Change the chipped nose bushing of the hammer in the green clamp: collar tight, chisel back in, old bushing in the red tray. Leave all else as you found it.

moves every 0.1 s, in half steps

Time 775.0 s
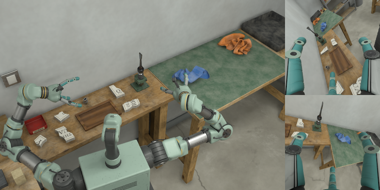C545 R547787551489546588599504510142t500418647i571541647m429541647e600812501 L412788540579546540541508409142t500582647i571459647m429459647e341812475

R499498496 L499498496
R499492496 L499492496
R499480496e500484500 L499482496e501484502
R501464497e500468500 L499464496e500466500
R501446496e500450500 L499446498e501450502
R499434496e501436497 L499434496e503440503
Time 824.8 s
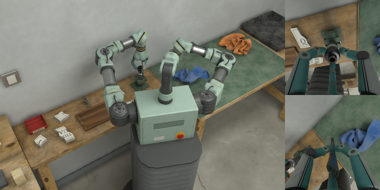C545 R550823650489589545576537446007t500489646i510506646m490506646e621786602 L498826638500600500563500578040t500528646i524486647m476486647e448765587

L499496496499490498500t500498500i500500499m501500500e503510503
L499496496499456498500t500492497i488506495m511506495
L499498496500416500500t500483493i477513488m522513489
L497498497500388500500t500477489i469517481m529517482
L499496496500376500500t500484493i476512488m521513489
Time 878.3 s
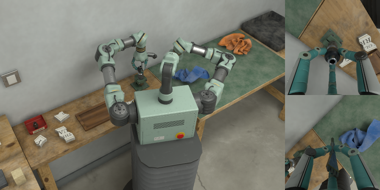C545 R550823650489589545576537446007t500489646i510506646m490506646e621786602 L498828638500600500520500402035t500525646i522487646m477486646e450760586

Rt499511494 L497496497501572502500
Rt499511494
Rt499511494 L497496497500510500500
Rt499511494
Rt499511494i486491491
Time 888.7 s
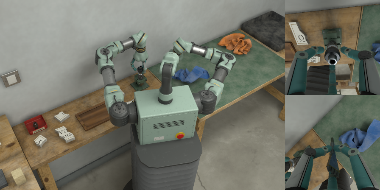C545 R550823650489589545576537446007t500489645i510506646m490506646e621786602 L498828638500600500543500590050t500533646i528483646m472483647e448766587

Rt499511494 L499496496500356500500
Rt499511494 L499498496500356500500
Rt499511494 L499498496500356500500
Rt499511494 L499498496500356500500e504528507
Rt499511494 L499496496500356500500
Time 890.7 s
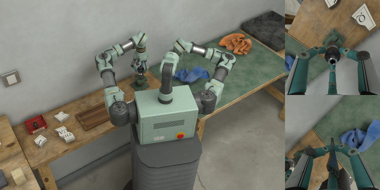C545 R550823650489589545576537446007t500489645i510506646m490506646e621786602 L498828638499600500404499472041t500529646i525486646m475486647e447774589

Rt499511494 L499496496500504500500t500496500i496502500
Rt499511494i485492491 L499496496500504500500t500501500i496502500m500500499
Rt499511494 L499498496500528500500t500496498i495503498m507504497
Rt499511494 L499498496500568500500t500486495i484509493m518510492
Rt499511494 L497498497500606500500t500482493i480512490m523513489
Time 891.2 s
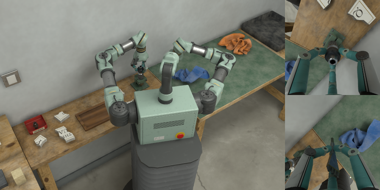C545 R550823650489589545576537446007t500489645i510506646m490506646e621786602 L498828638499600500400499495036t500527646i522487646m477487646e448774588

Rt499511494 L497496497500626500500i481512490m522512489
Rt499511494 L497496497500634500500
Rt499511494 L499496496500636500500t500483493i481513489m523513488
Rt499511494 L499496496500636500500t500481491i478514487m525514486
Rt499511494 L499496496500636500500t500478490i475516485m528516484e504492499
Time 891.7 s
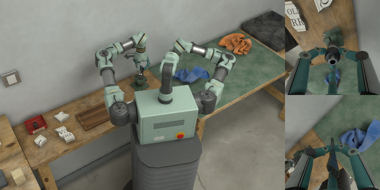C545 R550823650489589545576537446007t500489645i510506646m490506646e621786602 L498828638499600500439499579035t500526646i522487646m478487646e447769588

Rt499511494 L499496496500636500500t500477489i474516484m529517483
Rt499511494 L499496496500636500500
Rt499511494 L499496496498636501500
Rt499511494 L499496496500636500500
Rt499511494 L499496496500636500500
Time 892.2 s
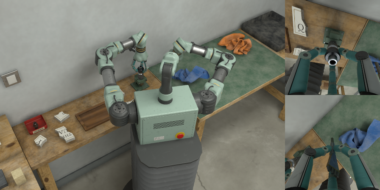C545 R550823650489589545576536446007t500489645i510506646m490506646e621786602 L498828638500600500532500595035t500526646i522487646m478487646e448766587

Rt499511494 L499496496500638500500
Rt499511494 L499496496500638500500
Rt499511494 L499496496500636500500t500480491i476514486m525516485
Rt499511495 L499496496500612500500t500485494i482512490m520513490
Rt499511495 L499496496500570500500
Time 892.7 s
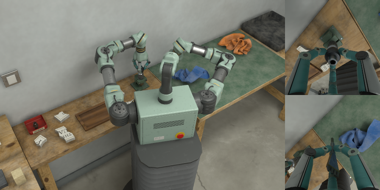C545 R550823650489589545576536446007t500489646i510506646m490506646e621786602 L498828638500600500595500532035t500526646i521486646m477488646e448763587

Rt499511494 L501496496500534500500t500483493i481514489m522512488
Rt499511494 Lt500481491i479516487m526513486
Rt499511494 Lt500478490i477518485m529514483
Rt499511494 Lt500477489i476519484m530515482
Rt499511494 L500496494500506500500
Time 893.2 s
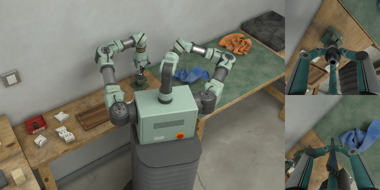C545 R550823650489589545576536446007t500489646i510506646m490506646e621786602 L498828638500600500597500523035t500526646i520486646m477488646e449763587

Rt499511494 L500496494500542500500
Rt499511494 L500496494500576500500
Rt499511494m515491491 L500496494500572500500
Rt499511494 Li478522484m531512483
Rt499511494 L499496496i480526484m532508484
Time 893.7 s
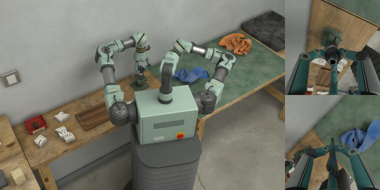C545 R550823650489589545576537446007t500489646i510506646m490506646e621786602 L498828638500600500599500488035t500525645i518482645m476493646e449762587

Rt499511494 L499496496500506500500
Rt499511494 Li481528484m533506484
Rt499511494
Rt499511494 L499496496500516500500i481529483m534505483
Rt499511494 L499496496500538500500
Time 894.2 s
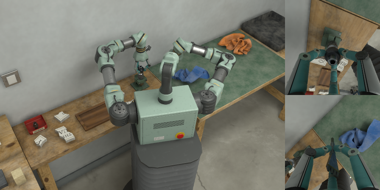C545 R550823650489589545576537446007t500489646i510506646m490506646e621786602 L498828638500600500599500483035t500525646i519483646m476492646e449762587

Rt499511494 L499496496500546500500t499478490i482530483m534504484
Rt499511494 L499496496500536500500
Rt499511494 Li482532482m534503483
Rt499511494 Lt499478489i483532482m534502483
Rt499511494
Rt499511494 Lt499478490i483533482m534500484
Rt499511494 Lt499483493i485526487m527503488
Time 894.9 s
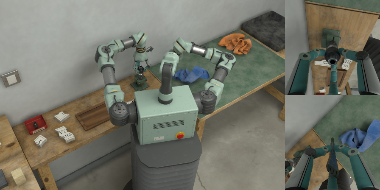C545 R550823650489589545576536446007t500489646i510506646m490506646e621786602 L498828638500600500594500467035t500526646i519483646m477492646e449761587

Rt499511494 Lt500494498i494507497m509501497
Rt499511494 Lt500501500i501500500m499500500
Rt499511494 Lt500502500i502499500m499499500
Rt499511494 Lt500503500i504500500m498498500
Rt499511494 Lt500504500i504500500m498497500
Rt499511494 Lt500509500i511498500m492491500
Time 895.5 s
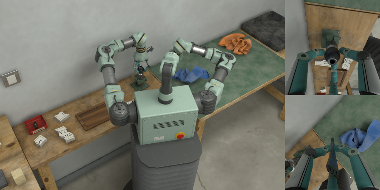C545 R550823650489589545576537446007t500489646i510506646m490506646e621786602 L498828638500600500594500465041t500529646i522480646m473491646e449761587

Rt499511494 Li510499500m493491500
Rt499511494 Li508500500m495493500
Rt499511494
Rt499511494
Rt499511494 Li501501500m500499500
R497490497t499511494 L499494496
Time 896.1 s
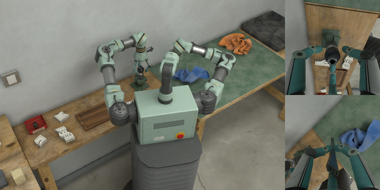C545 R550823650489589545576537446007t500489646i510506646m490506646e621786602 L498828638500600500594500465060t500537646i533480646m467482646e449761587

R486460494493500498500t499511494 L499476496
R475426493486500496500t499511494 L499450496
R463398491479500494500t499511494 L494426494502500499500
R458390488477500495500t499511494 L484416488504500501500
R452396486477500495500t499511494 L457426470513500502500
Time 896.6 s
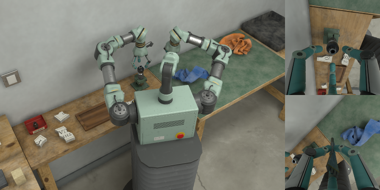C545 R544808649492594534577528442007t500489646i510506646m490506646e613774605 L497817637500600501594501465060t500537646i533481646m467481646e449755585

R445406486477500495500t499511494e417426516 L429446449520500504500e408468453
R434422483477502495500t499511494 L403466432526500504500
R423436480479502494500t499511494 L390476423531500505500
R411456478479500494500t499511494 L384480419533500504500
R402472476482500495500t499511494 L386480418532500507500
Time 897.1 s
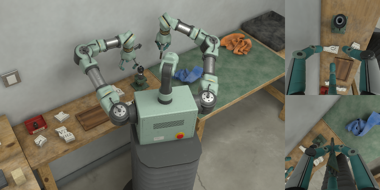C545 R529794645496598519577515438007t500489646i510506646m490506646e595760607 L476810624496597522594511466060t500537646i533481646m467481646e425749571

R395484474482500495500t499511494 L386482418532500507500
R391490473482500497500t499511494 L389482420532500507500
R391494473482500497500t499511494 L389482420531500505500t500501501i500500501
R393496473482500497500t499511494 L394482424529500506500
R406500475484500497500t499511494 L426488446520500504500
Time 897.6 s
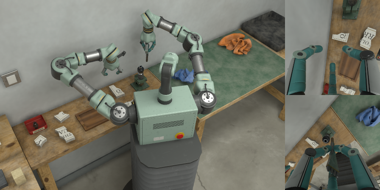C545 R508793641499600506578505437007t500489646i510506646m490506646e570755607 L454807610493590542593521470060t500538647i533481647m467481646e400750546

R426506479489500497500t499511494 L463492470511500503500
R457514488t499511494
R482520495t499511494 L504496499
R497516499498500501500t499511494
Rt499511494
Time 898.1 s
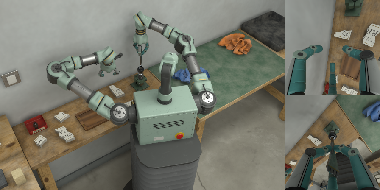C545 R498796638500600501578500437007t500489646i510506646m490506646e558756605 L449806607492588546593524471060t500538647i533481647m467481646e396752540

Rt499511494
Rt499511494
Rt499511494
Rt499511494
Rt499511494
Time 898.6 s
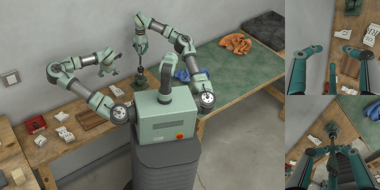C545 R498797638500600501578500437007t500489646i510506646m490506646e558756605 L449806606492588546593524471060t500538647i533481647m467481646e396752540

Rt499511494
R508496498t499511494e497510503 L506498498
R510498497t499511494e499510504 L506498498
R510498497t499511494
Rt499511494 L506498498
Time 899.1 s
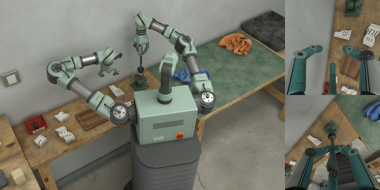C545 R499797638500600501578500437007t500489646i510506646m490506646e559757606 L450806606492588546593524471060t500538647i533481647m467481646e396752540

Rt499511494
Rt499511494 L504496499
Rt499511494
Rt499511494
R501500496t499511494
R500504494t499511494
R500510494t499511494
R500514494t499511494
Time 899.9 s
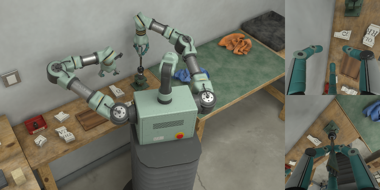C545 R499797638500600501578500437007t500489646i510506646m490506646e559758606 L450806607492588546593524471060t500538647i533481647m467481646e396752541

R503516495t499512494
R503516497t499512494
R503512497t499511494
Rt499511493
Rt499511493
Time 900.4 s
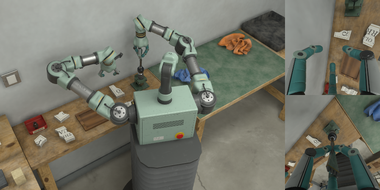C545 R498801638500600501578500437007t500489646i510506646m490506646e560760607 L450806607492588546593524471060t500538647i533481647m467481646e396752541

Rt499511494
Rt499511494
Rt499512494
Rt499512494
Rt499512494
Rt499512494
R501496497t499511494
Rt499511494
Rt499512494
Rt499512494
Rt499512494
Rt499512494
R503502495t499511494
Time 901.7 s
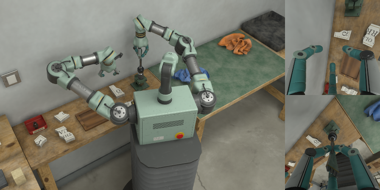C545 R498801638500600501578500437007t500489646i510506646m490506646e559760607 L450806607492588546593524471060t500538647i533481647m467481646e396752541

R503518495t499511494
R503534497t499512493
R503542497t499512493
R503542497t499511494
R503534497t499511494
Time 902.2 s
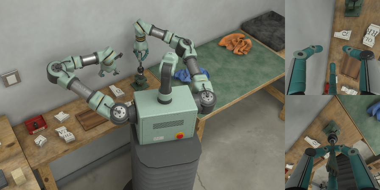C545 R498809638500600501578500437007t500489646i510506646m490506646e561765608 L450806607492588546593524471060t500538647i533481647m467481646e396752541

R503526497t499511494
Rt499511494
Rt499511494
Rt499511494
Rt499511494
Rt499512494
Rt499510494i487493492m514492491
Rt499505498i494497497m506496497
Rt500499500i501500500m499500500
Rt500498500i501501500m498501500
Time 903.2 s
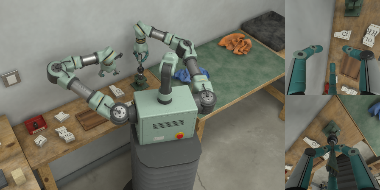C545 R498811637500600501578500437009t500487646i511506646m489506646e561767609 L450806607492588546593524471060t500538647i533481647m467481646e396752541

Rt500497500i502502500m498502500
Rt500497500i503502500m497502500
Rt500491500i509505500m491505500
Rt500483500i515509500m484509500
Rt500477500i520512500m479512500
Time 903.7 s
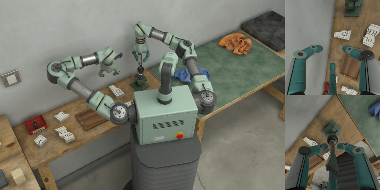C545 R498811637500600501578500437036t500473646i522513646m478513646e561767609 L450806607492588546593524471060t500538647i533481647m467481646e396752541

Rt500480500i518510500m482510500
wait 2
Rm498501500
hold
R503496497
R503494497
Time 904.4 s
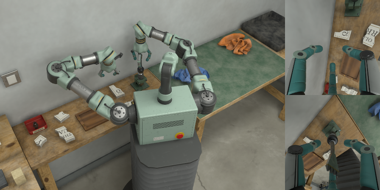C545 R498811637500600501578500437069t500457646i537521646m463521646e561767609 L450806607492588546593524471060t500538647i533481647m467481646e396752541

hold
R501486497
R501474497
R499462498
R499456498
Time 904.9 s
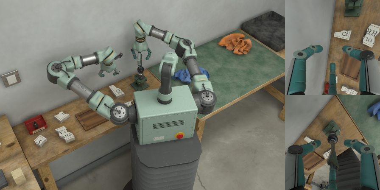C545 R498808637500600501578500437069t500457646i537521646m463521646e560765608 L450806607492588546593524471060t500538647i533481647m467481646e396752541

R501448497506500505500
R503438497515500508500
R505426496524500511500
R508416493534500515500e535474499
R528420495536500516500
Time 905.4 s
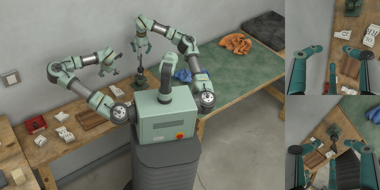C545 R498795638495599512577512438069t500457646i537521646m463521646e564758607 L450806607492588546593524471060t500538647i533481647m467481646e396752541

R558434498536500516500
R592450505536500514500
R618464507533500513500
R633474509531500513500
R637478509529500514500
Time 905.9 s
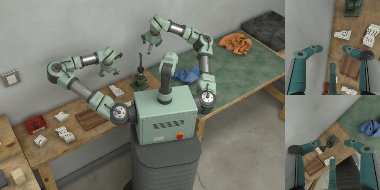C545 R512785639486592535575533443069t500457646i537521646m463521646e588757608 L450806607492588546593524471060t500538647i533481647m467481646e396752541

R607484506522500510500
R561488502
R523494499
R504498499502500499500
hold
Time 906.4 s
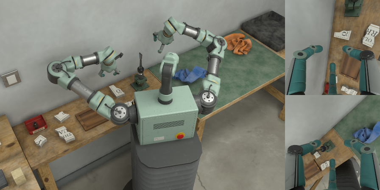C545 R529783641481587546573544448070t500457646i537521646m463521646e603760605 L450806607492588546593524471060t500538647i533481647m467481646e396752540

hold
hold
hold
hold
hold
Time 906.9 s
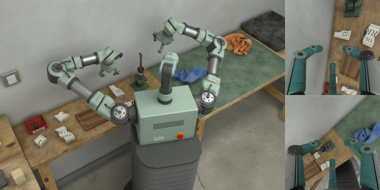C545 R529783641481586547573544448070t500457646i537521646m463521646e604760605 L450806607492588546593524471060t500538647i533481647m467481646e396752541

hold
hold
hold
hold
hold
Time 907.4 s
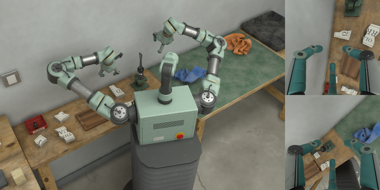C545 R528783641481586546573544448070t500457646i537521646m463521646e604760605 L450806607492588546593524471060t500538647i533481647m467481646e396752541

hold
